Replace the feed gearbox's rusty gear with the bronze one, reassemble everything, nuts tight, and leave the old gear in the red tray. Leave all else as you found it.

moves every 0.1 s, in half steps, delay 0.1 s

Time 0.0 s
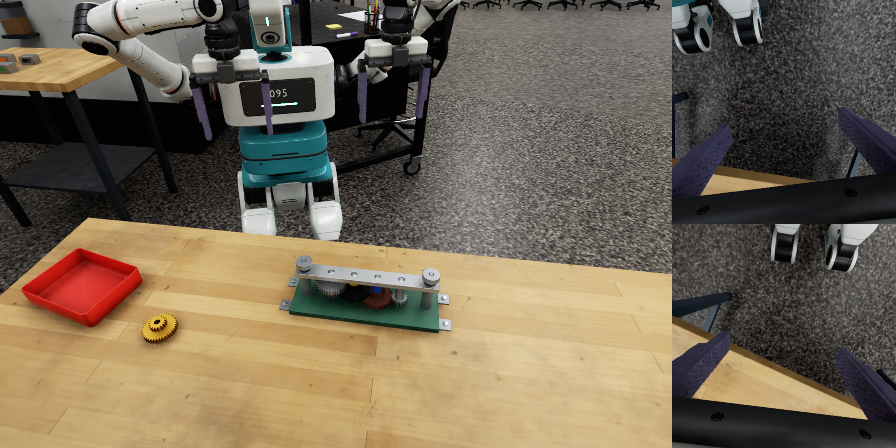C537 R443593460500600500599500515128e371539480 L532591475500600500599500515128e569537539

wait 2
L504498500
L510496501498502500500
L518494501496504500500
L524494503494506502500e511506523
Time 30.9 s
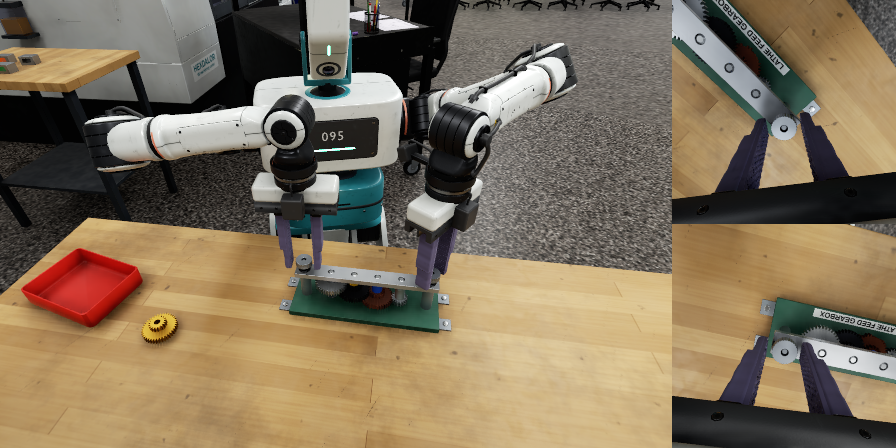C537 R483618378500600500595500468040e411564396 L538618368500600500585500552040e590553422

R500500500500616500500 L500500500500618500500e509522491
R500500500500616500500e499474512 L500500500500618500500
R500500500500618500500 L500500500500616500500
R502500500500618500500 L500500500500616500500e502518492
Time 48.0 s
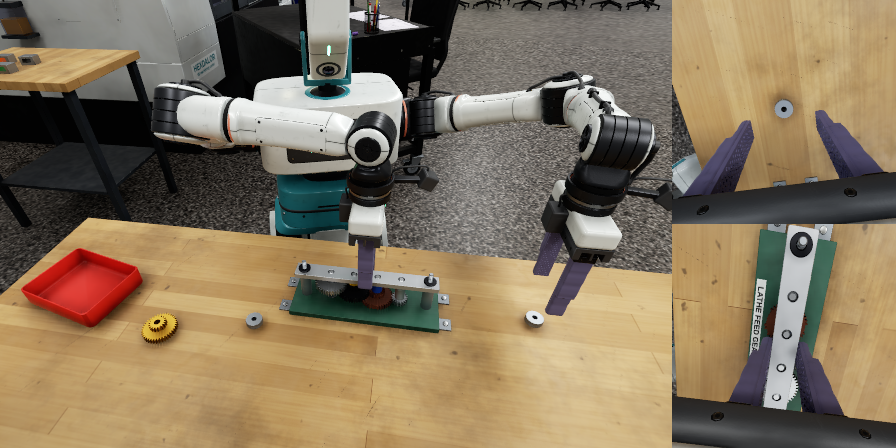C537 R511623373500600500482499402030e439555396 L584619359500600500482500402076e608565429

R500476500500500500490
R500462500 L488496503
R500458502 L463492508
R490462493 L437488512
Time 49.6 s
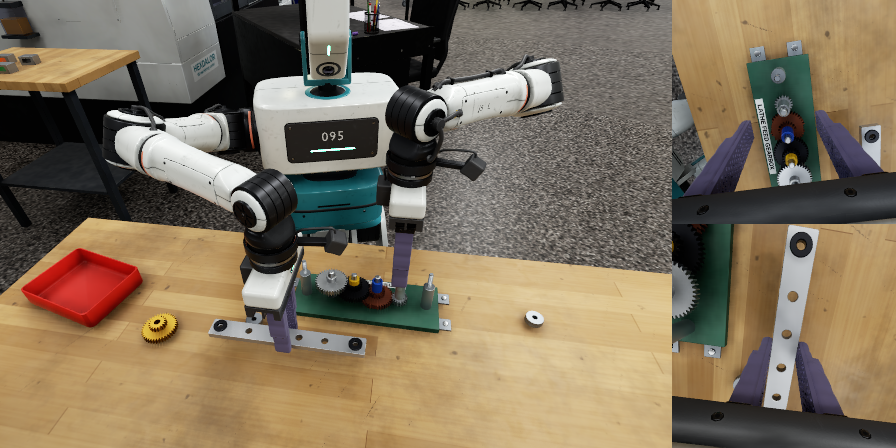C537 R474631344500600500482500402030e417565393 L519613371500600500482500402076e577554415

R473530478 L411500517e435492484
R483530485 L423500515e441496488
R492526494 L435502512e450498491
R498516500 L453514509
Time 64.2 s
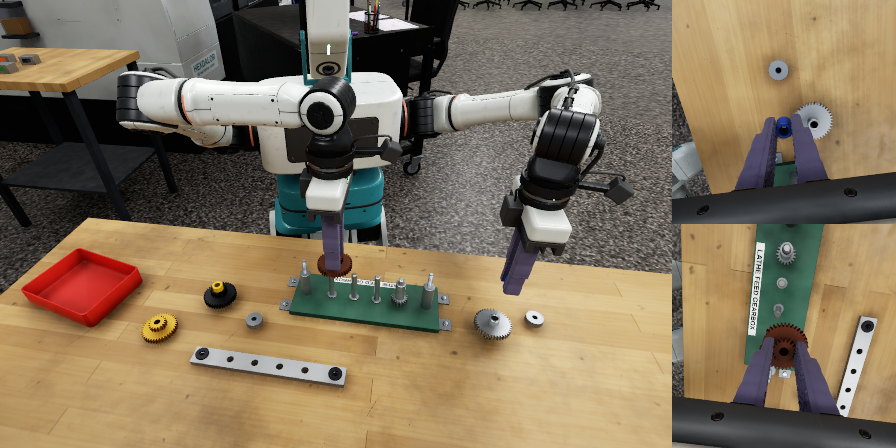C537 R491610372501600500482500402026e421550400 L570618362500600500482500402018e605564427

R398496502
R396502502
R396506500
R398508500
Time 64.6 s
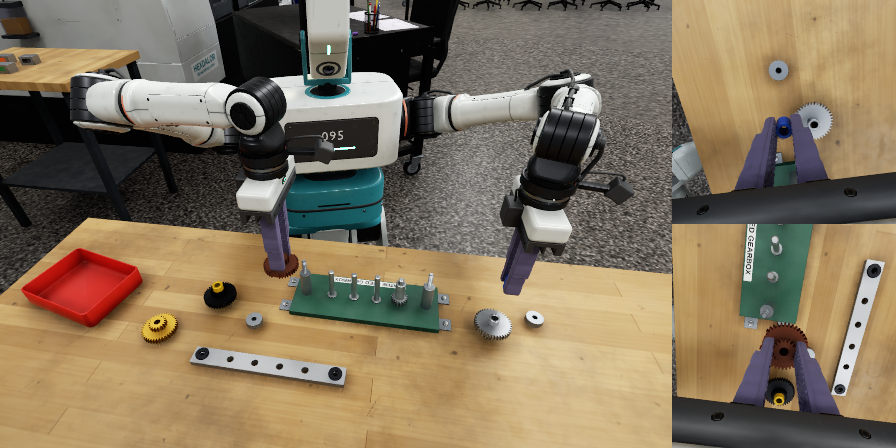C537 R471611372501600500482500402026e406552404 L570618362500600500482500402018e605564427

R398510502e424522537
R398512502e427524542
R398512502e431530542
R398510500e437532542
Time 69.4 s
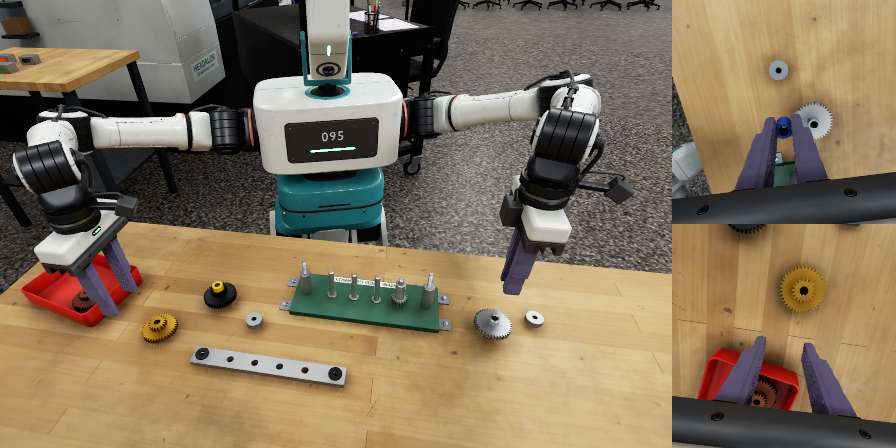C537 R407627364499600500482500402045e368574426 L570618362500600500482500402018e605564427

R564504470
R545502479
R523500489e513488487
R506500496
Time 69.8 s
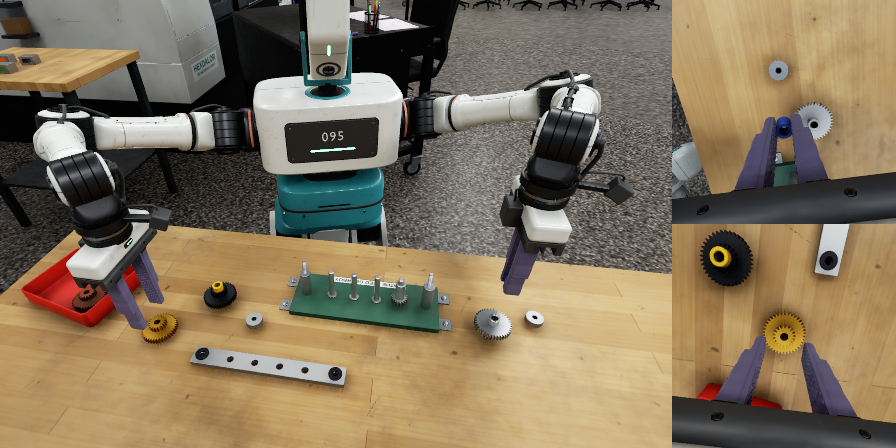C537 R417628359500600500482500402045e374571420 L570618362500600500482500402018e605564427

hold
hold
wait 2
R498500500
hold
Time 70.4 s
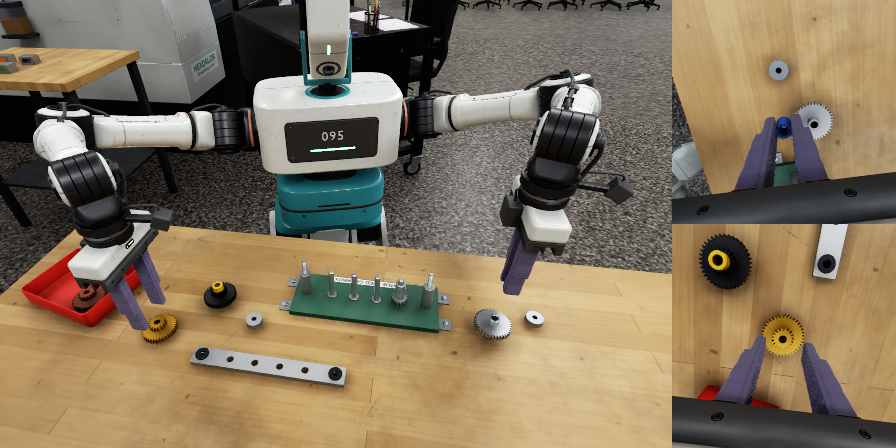C537 R417628359500600500482500402045e374571420 L570618362500600500482500402018e605564427

hold
hold
R506520502
R510538505
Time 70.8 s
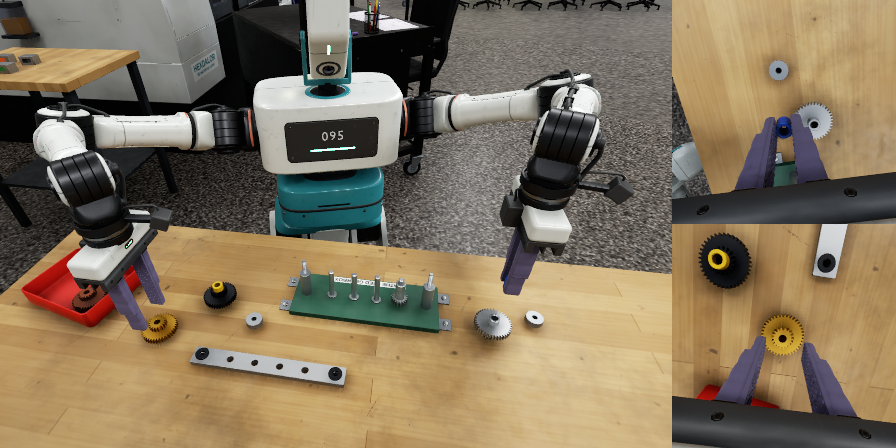C537 R417629359500600500482500402045e374571420 L570618362500600500482500402018e605564427

R506538502
R502528500
R500516500
hold
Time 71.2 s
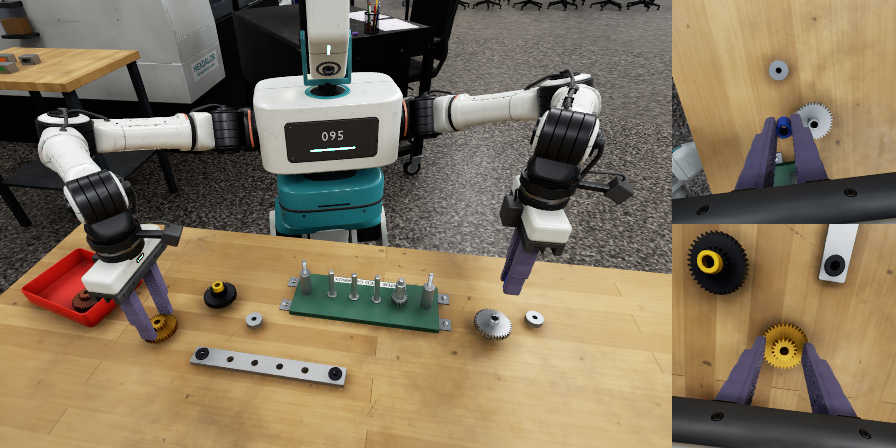C537 R418636359500600500482500402045e373573419 L570618362500600500482500402018e605564427

R500500500
R500498500500500500460
R500500500500500500460
R500500500500500500460
hold
R500500500500500500468
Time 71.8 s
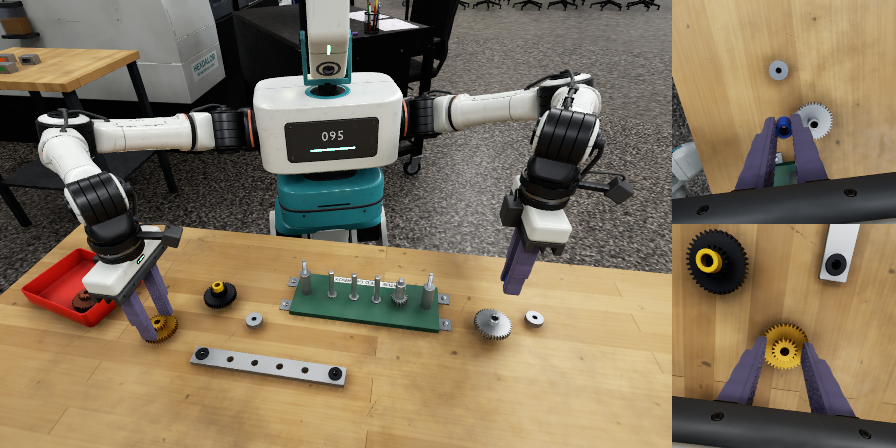C537 R418636359500600500482500402025e373573419 L570618362500600500482500402018e605564427

hold
R500498500
R500492500
R504482500
R520462501500502500500
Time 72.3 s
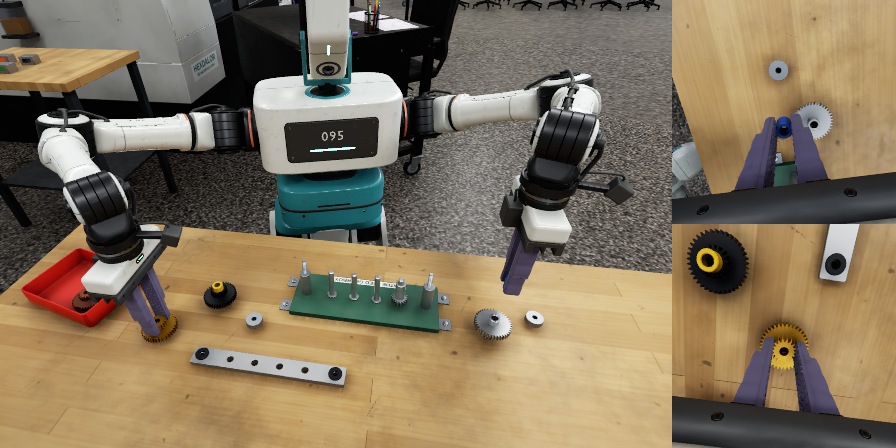C537 R418634360500600500482500402025e373573419 L570618362500600500482500402018e605564427

R540448504500504500500
R564444506500506500500e533462478
R584448509500506500500
R593456512500508500500
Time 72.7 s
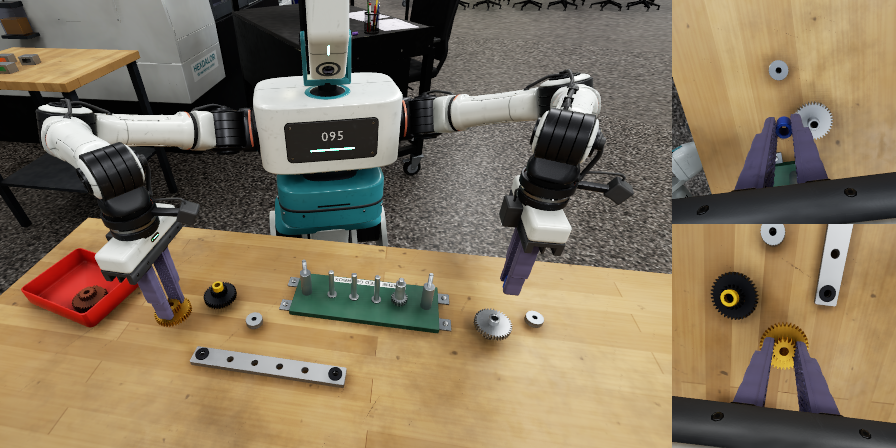C537 R429624361500600500479500402025e378568416 L570618362500600500482500402018e605564427

R597466514500508500500
R599472514500508500500
R599474512500508498500e562466470
R599476512500508498500e566466474
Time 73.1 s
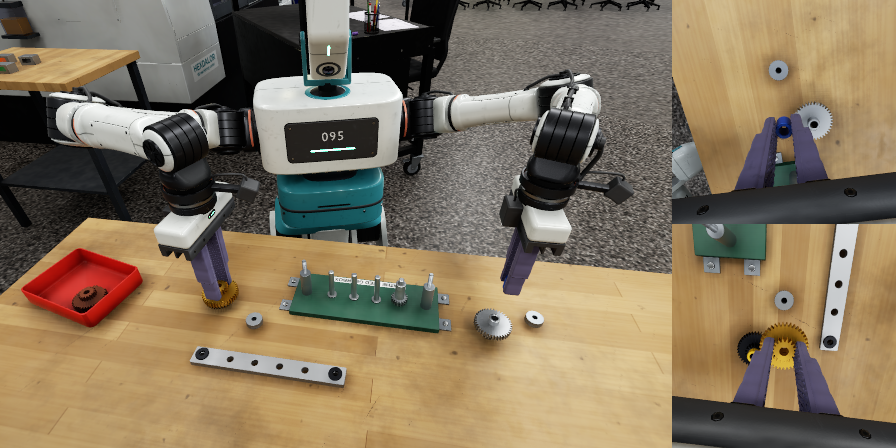C537 R451617364499600500473500404025e390561409 L570618362500600500482500402018e605564427

R599476512498508500500e570470474
R601476512498508500500e574474476
R599476512500508498500e577476481
R599484514500508498500e581480483
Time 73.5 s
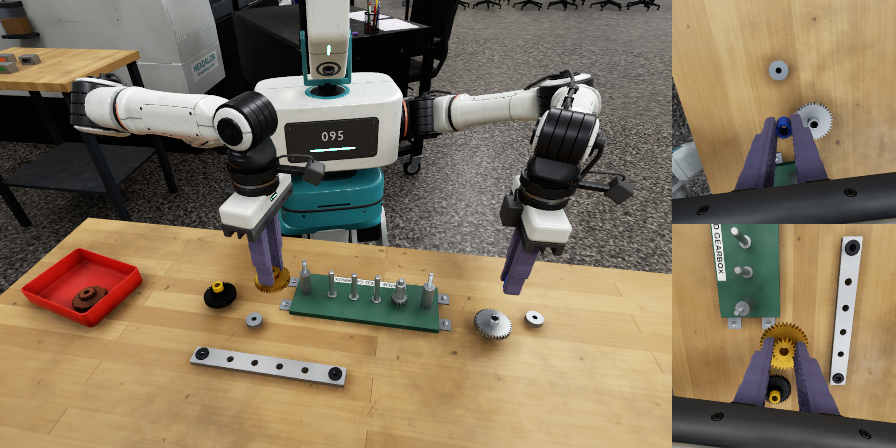C537 R476612367500600500466500406025e410552402 L570618362500600500482500402018e605564427

R601492514500508500500e583484485
R601504512500508500500e585492485
R601512512500508498500e585500489
R597516512498508498500e585504493
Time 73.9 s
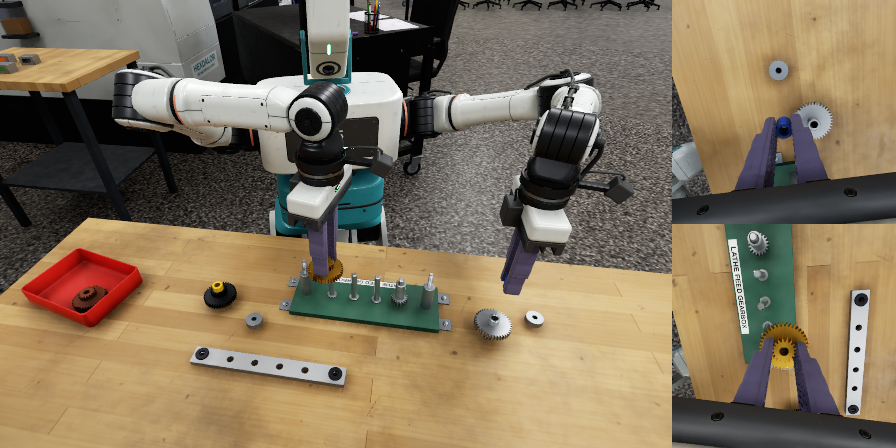C537 R496612369499600501461500408025e425550399 L570618362500600500482500402018e605564427

R591516512498508500500e582506497
R574514509e566508500
R552514507500504498500e544508501
R524508503
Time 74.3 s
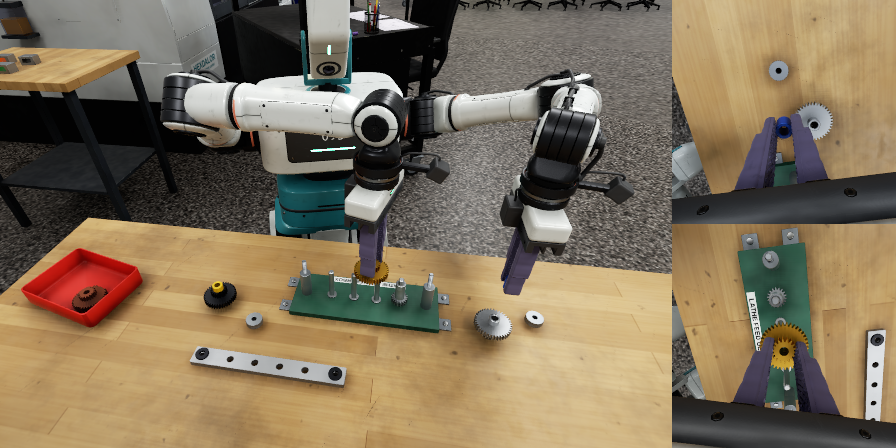C537 R514615372499600500457500410025e443552398 L570618362500600500482500402018e605564427

R506500500
hold
hold
R498502500
R498506502
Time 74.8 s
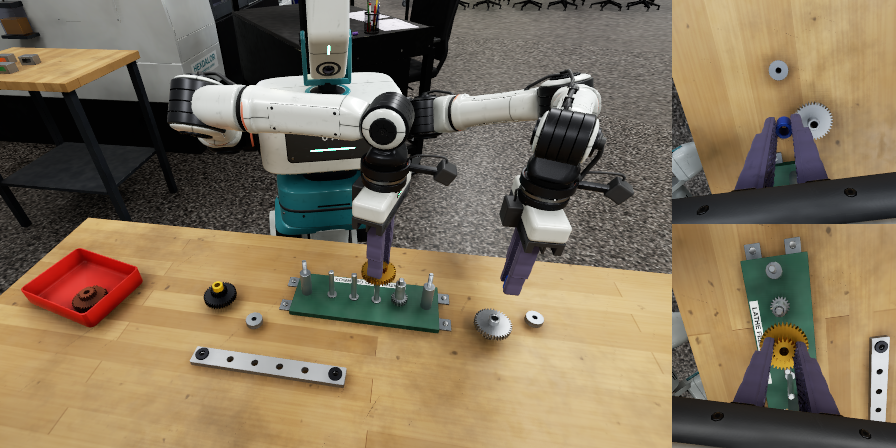C537 R516616372500600500456500410025e445552398 L570618362500600500482500402018e605564427

R498510502
R498512500
R500508500
R500502500
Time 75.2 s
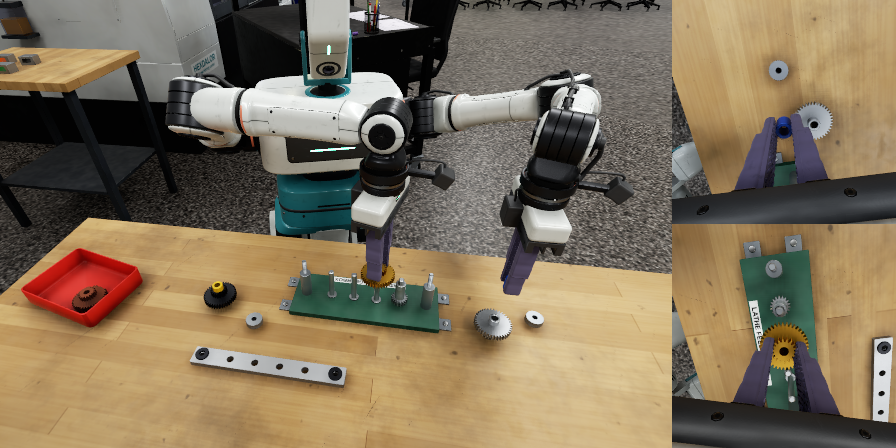C537 R515618372500600500456500410025e445553398 L570618362500600500482500402018e605564427

hold
hold
R500518500
R500538500
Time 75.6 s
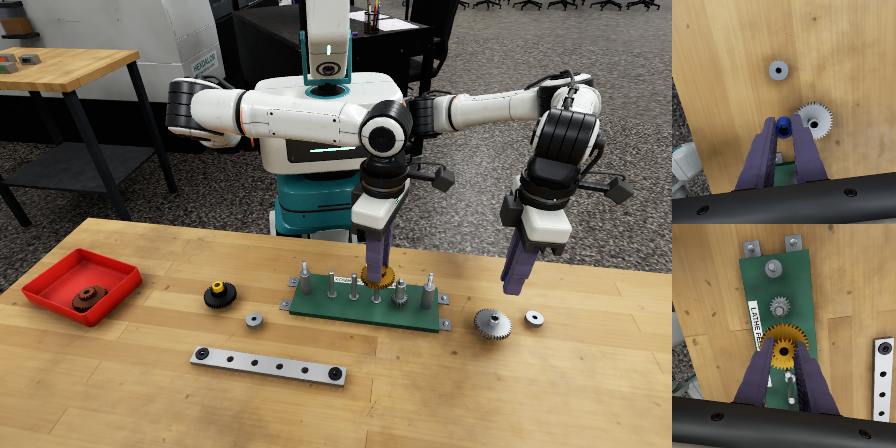C537 R515620372500600500456500410025e445554397 L570618362500600500482500402018e605564427

R500546500
R500542500
R500536500
R500528500498500500519
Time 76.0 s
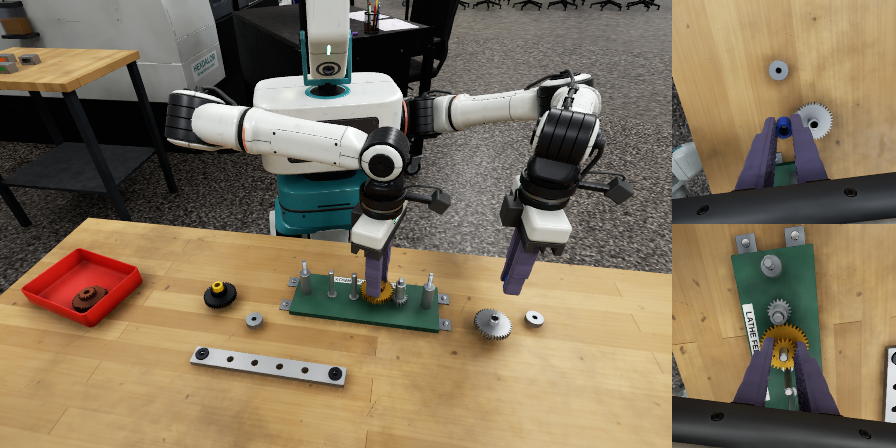C537 R515630372500600500456500410025e444558395 L570618362500600500482500402018e605564427

R500516500
hold
hold
hold
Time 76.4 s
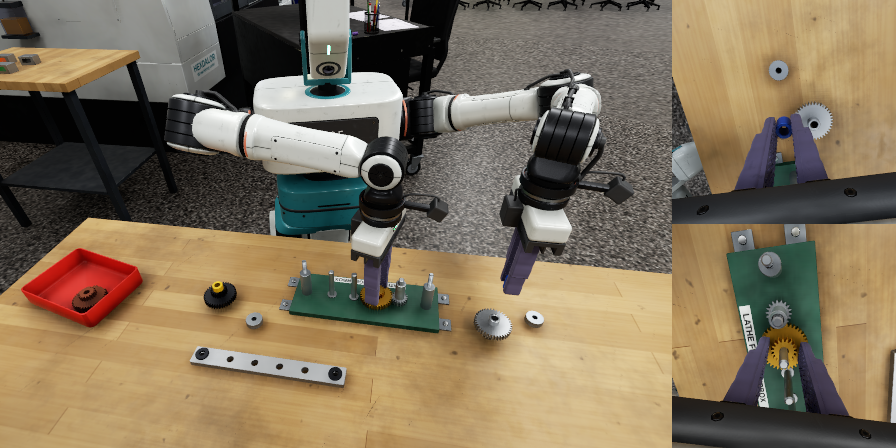C537 R515632372500600500456500410044e444558395 L570618362500600500482500402018e605564427

hold
R500496500
R500478500
R500458500
R500448502
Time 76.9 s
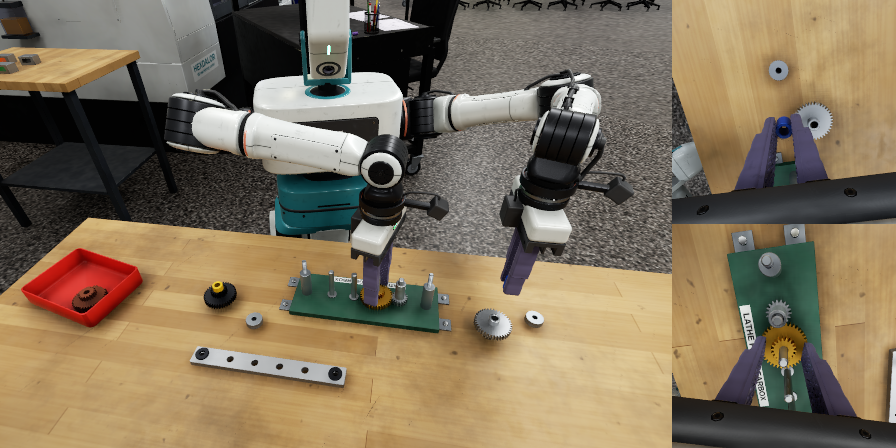C537 R516629372500600499456500410044e444557396 L570618362500600500482500402018e605564427

R496448502502498500532 L496500500
R478454501502496500500 L476494505
R456462501500496500500 L451490509
R430470504500494500500 L427484514e471478486
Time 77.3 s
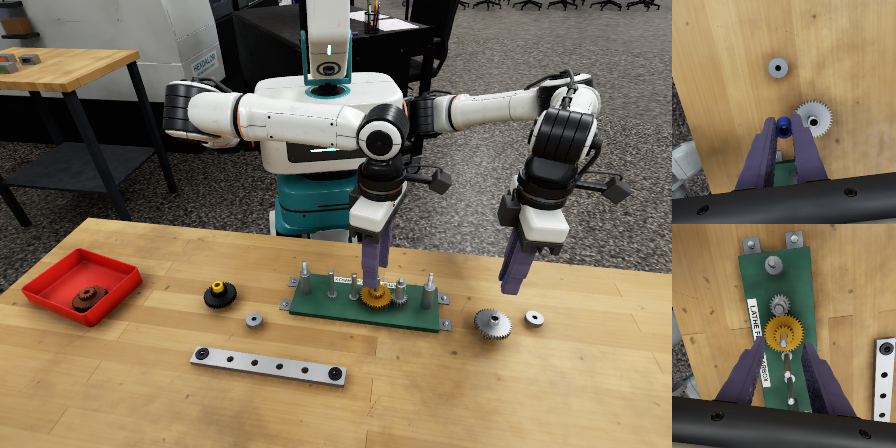C537 R512618372500600500457500410044e440553397 L566618363500600500482500402018e604563426

R412480505500490500500e417484511 L409480516e461472482
R404488504500490500500e411488513 L401480518e457476477
R404494504500490502500 L401484518e453480475
R404498504502490502500 L401492518e449484475
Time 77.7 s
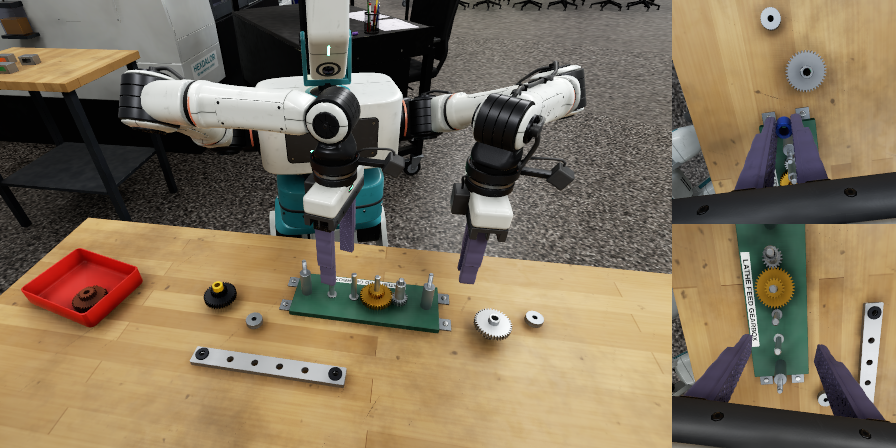C537 R496614373501600499463500407076e425550399 L549614366501600500482500402018e597559422

R404500504502490500500 L401502518e447488475
R402502504500490500500 L403514518e447492475
R404506504500490502500 L411522517e449498475
R406514504502490502500 L429524512e459502481
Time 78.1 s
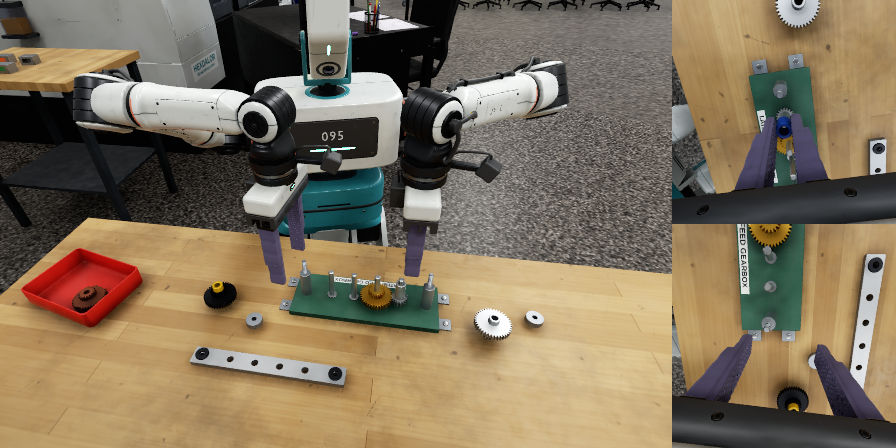C537 R471614374501600499471500404076e400554406 L524615370501600500482500402018e582556415

R408520502502490502500 L451520509
R410524504500490502500 L476512505
R416526505500490502500
R434522504502492502500
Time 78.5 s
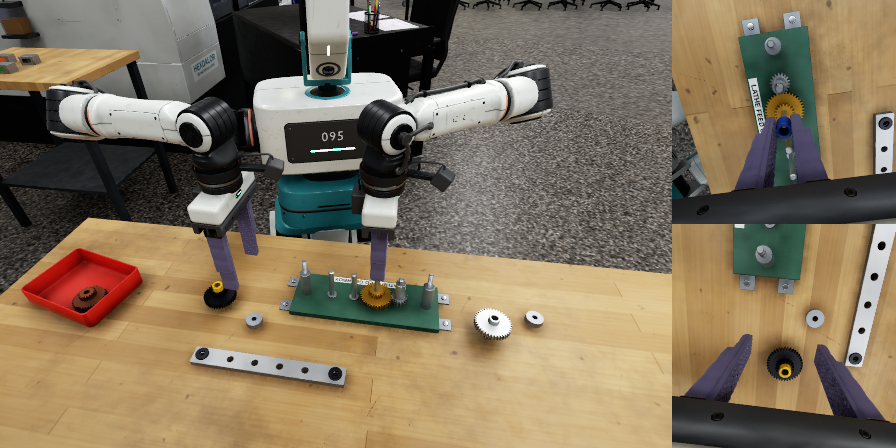C537 R451619375500600499479500402076e384561413 L515619372500600500482500402018e578556413

R454516501502496500500
R476508501500498500500
hold
R500500500
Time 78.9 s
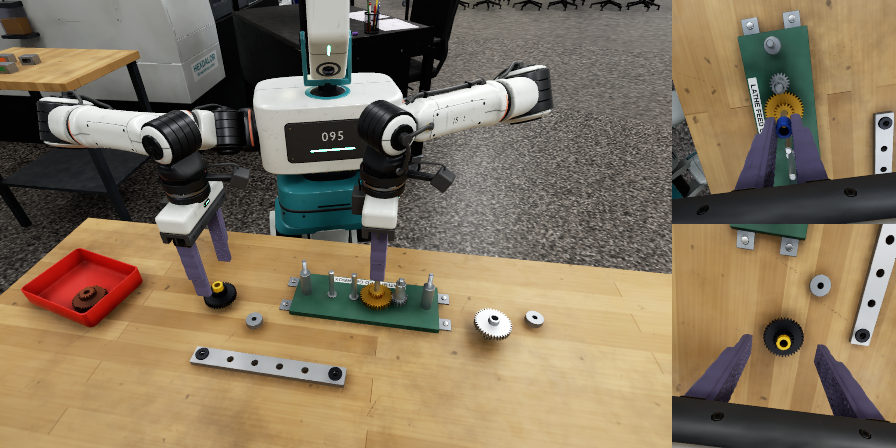C537 R442622375501600500482500402076e380565416 L515619372500600500482500402018e578556413

hold
hold
L500502500
L500506500
L500512500
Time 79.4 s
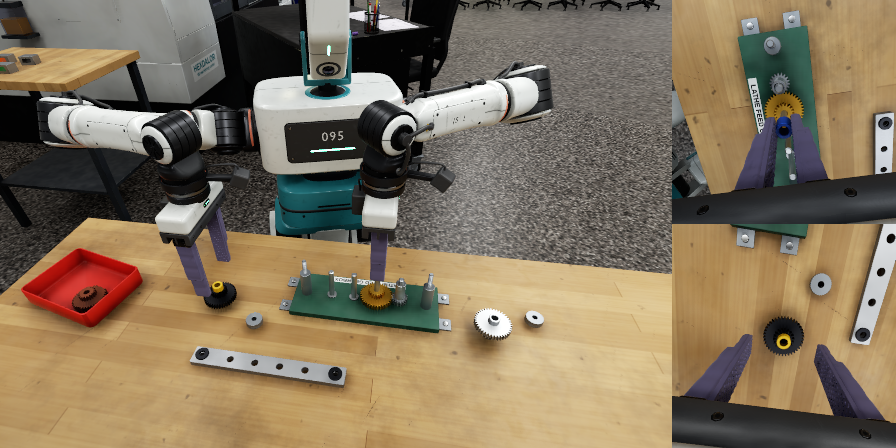C537 R442622375500600500482500402076e380565416 L516619372500600500482500402018e578556413

L500514500
L500510500
hold
hold
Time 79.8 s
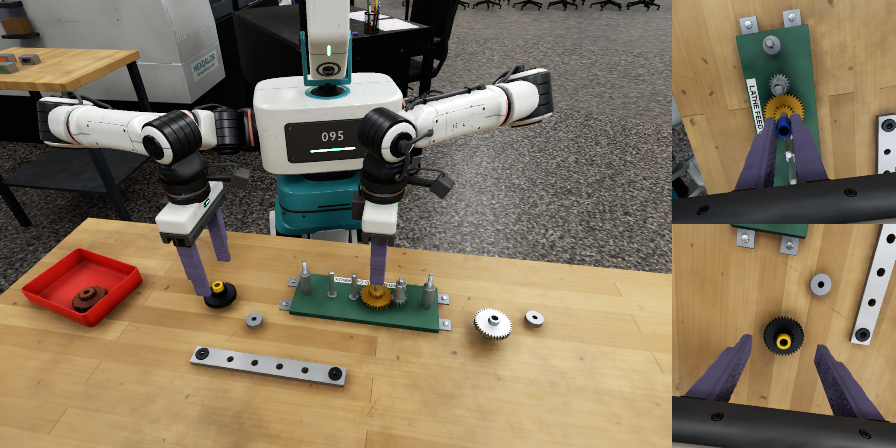C537 R442622375500600500482500402076e380565416 L516621372500600500482500402018e578557413

hold
R500520500e500500500 L500516500
R500542500 L500532500
R498552500 L500534500
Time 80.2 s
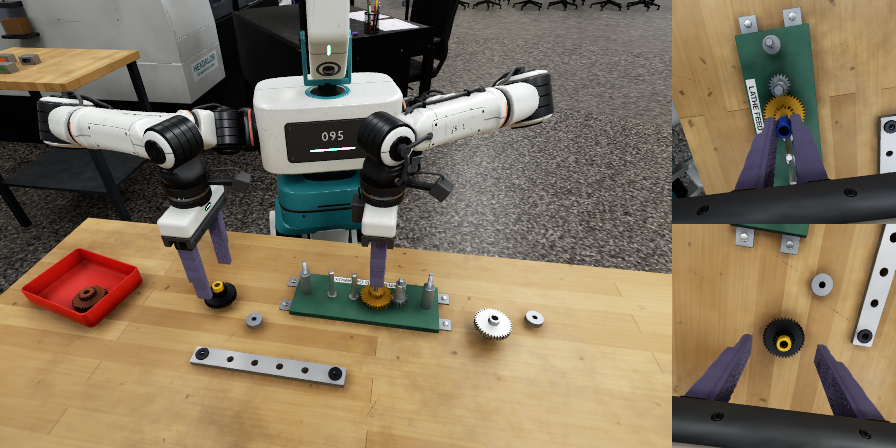C537 R442626375500600500482500402076e379565416 L516625372500600500482500402018e579559412

R498552500 L500524500
R500540500 L500512500
R500528500
R500514500
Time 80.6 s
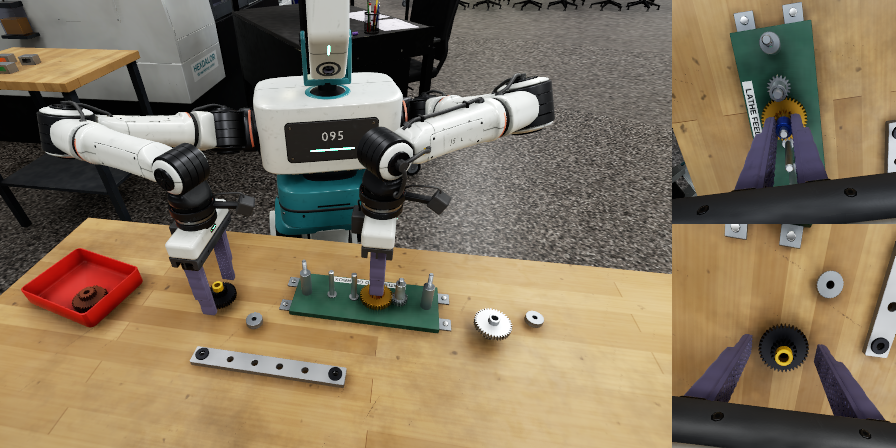C537 R442635375500600500482500402076e378568415 L516628372500600500482500402018e579560412

L500500500
hold
R500500500500500500460 L500500500500500500520
R500500500500500500460
R500500500500500500460
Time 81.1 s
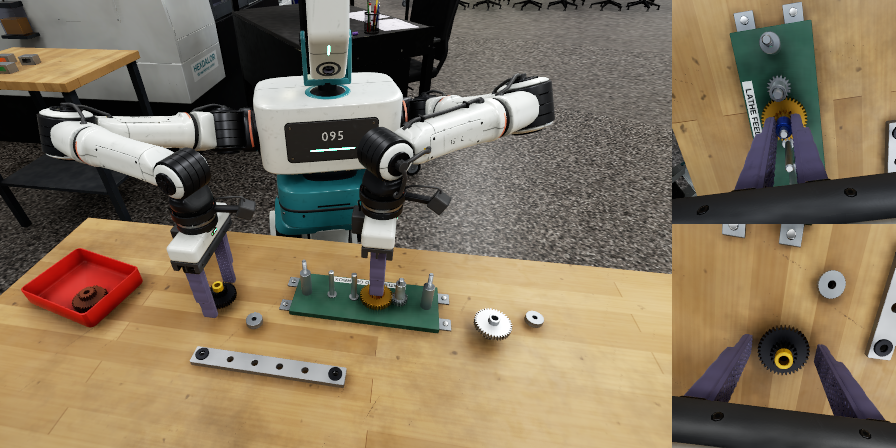C537 R442636375500600500482500402075e378569415 L516628372500600500482500402021e579560412

R500500500500500500460
R500500500500500500490
R500500500500500500490
R500498500500500500490 L500498500
R500492500 L500486500
R504480500 L500472500
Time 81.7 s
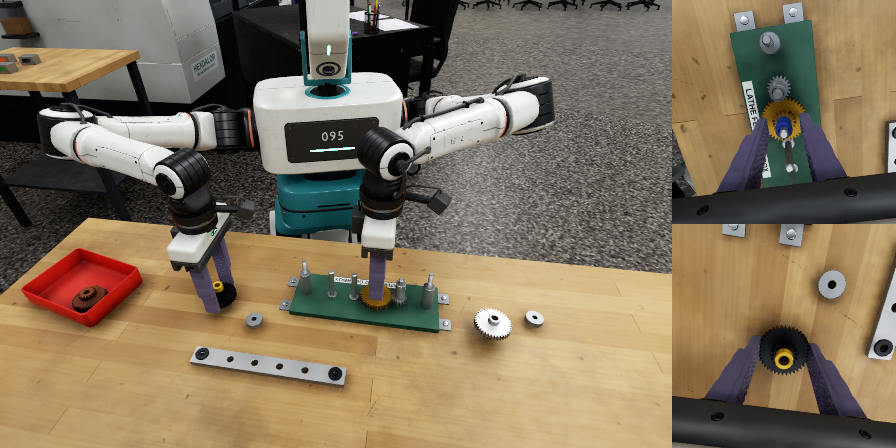C537 R442636375500600500482500402056e378569415 L516628372500600500482500402038e579560412

R520460499 L500464500
R540444498 L502462500500500500538e497480510
R564436498e554452473 L518458495e503478512
R582434497 L537456486
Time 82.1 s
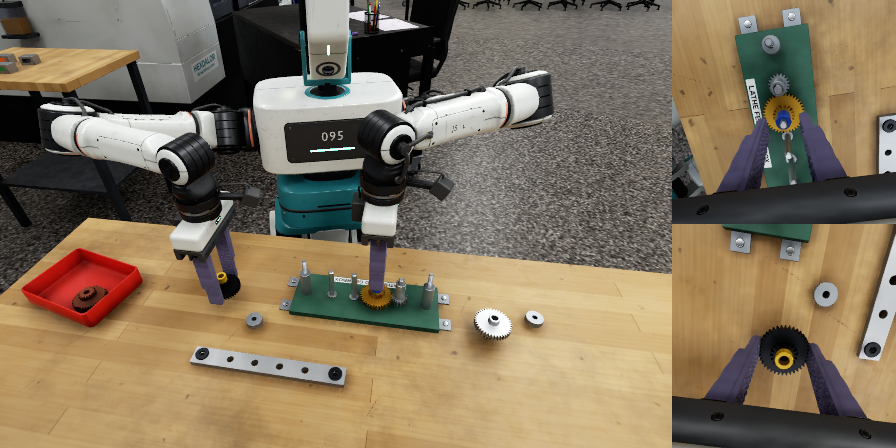C537 R448626375500600500482500402056e385562411 L516620372500600500482500402038e579556414

R588436497 L562468476
R588440497 L582484467
R594450498 L590496463
R600464498e590466475 L590500463e537510514
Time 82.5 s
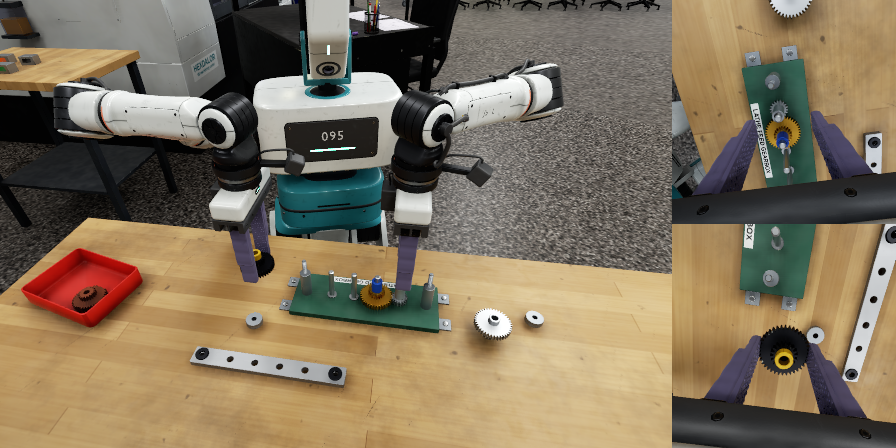C537 R468613374500600500482500402056e403554404 L531614366500600500482500402076e587558416

R604480498e594474478 L590506465e533508514
R606494497e595486480 L588510465e531514512
R604512498e593498480 L584522465e528520508
R596522498e585506483 L576530469
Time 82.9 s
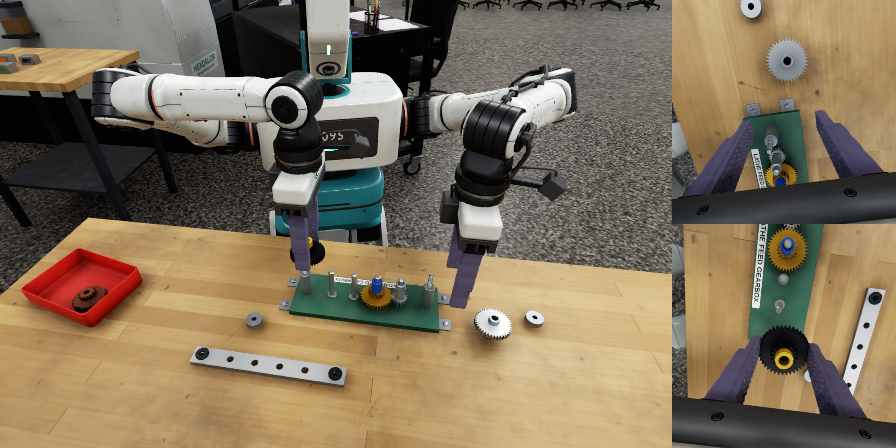C537 R491610374499600500482500402056e424550400 L551616358500600500482500402076e594561419

R570528498e563510488 L560530476
R544530499 L541524484
R520518497 L521514491
hold
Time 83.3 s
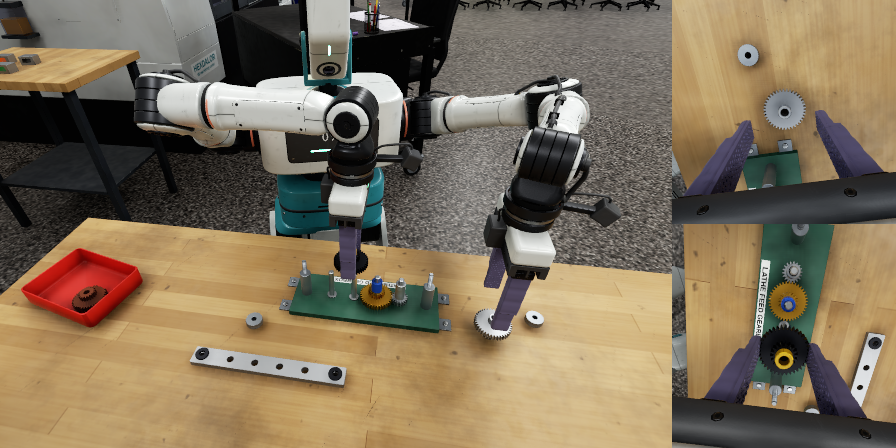C537 R505616374500600500482500402056e434552397 L563622353500600500482500402076e597564419

R500498500
hold
hold
R498502502
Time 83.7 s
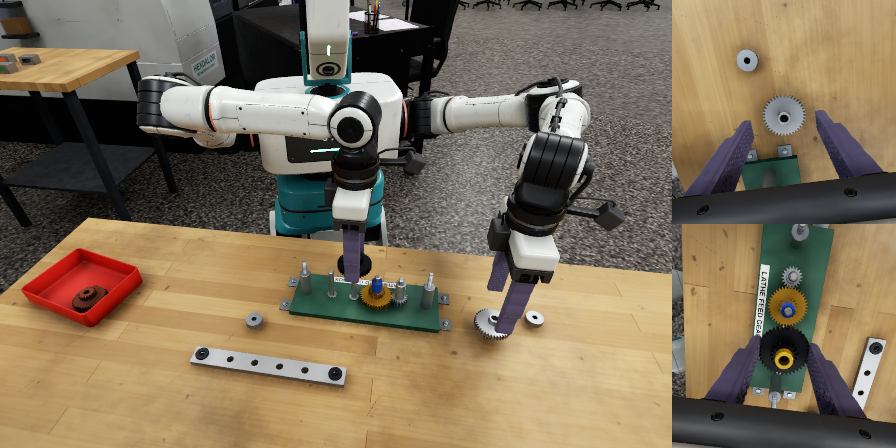C537 R505616374500600500482500402056e434552397 L563622353500600500482500402076e597564419

R498506502
R498510500
R500512500
R500508500
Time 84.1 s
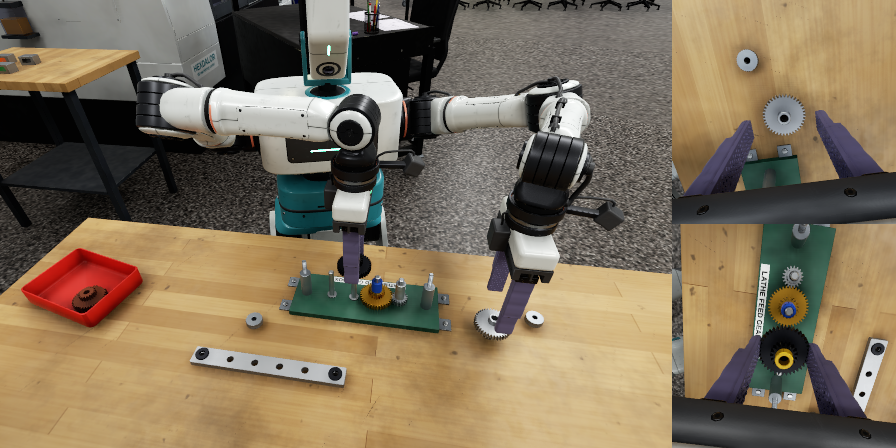C537 R505618374500600500482500402056e434553397 L563622353500600500482500402076e597564419

hold
hold
R500518502 L500516500
R500538502 L498534500
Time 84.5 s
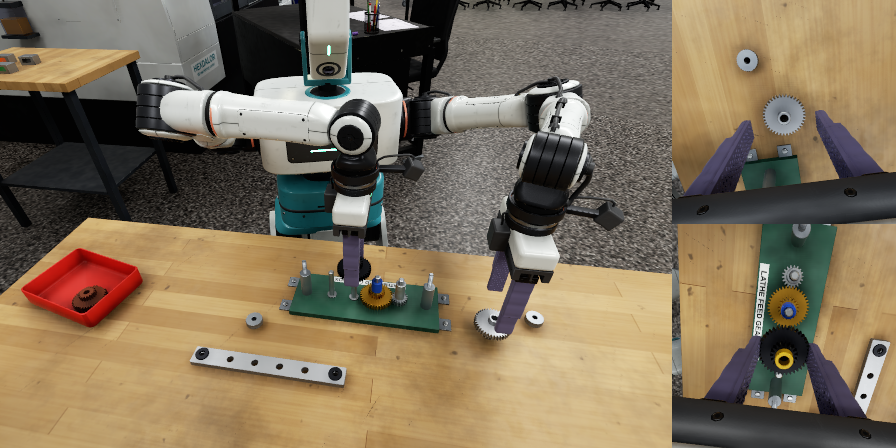C537 R505619374500600500482500402056e433554397 L563622353500600500482500402076e597565419

R500546500 L500542500
R500544500 L500538500
R500536500 L500530502
R498526500 L500522502
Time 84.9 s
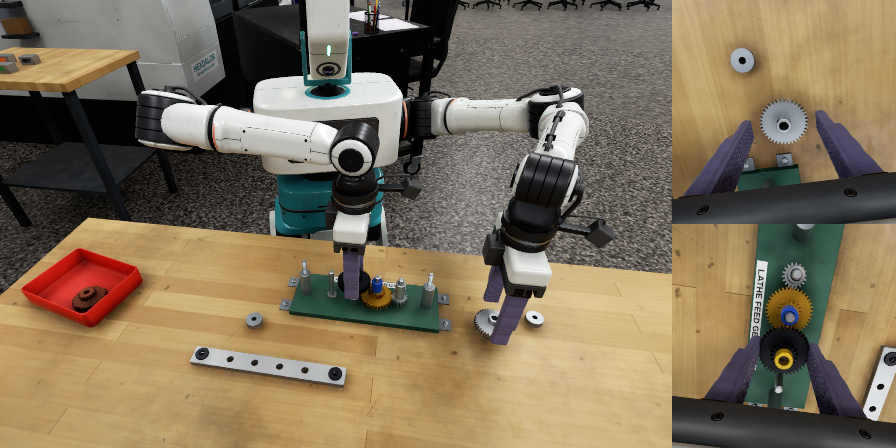C537 R505630374500600500482500402056e433558394 L563630353500600500482500402076e599569419

R498512500 L500510500
hold
hold
R500500500500500502521 L500500500500500500460
